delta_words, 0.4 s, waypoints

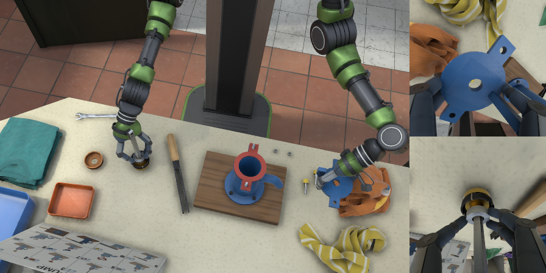R -212 1220 556, 23 88 -41, 87 0 49, 33, tips 0 -26 144, 12 26 146, -12 22 145. L 388 1117 424, -19 98 -9, -92 -20 -32, 66, tips 0 43 143, 12 -41 145, -12 -39 145. Camera 1277, 1 89 46, 100 -1 0

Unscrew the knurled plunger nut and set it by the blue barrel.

R up 1 away 1 cw 24 open 9t500495500i500503500m500505500 L up 2 tipaway 0 close 15t500471493i500521498m500515498
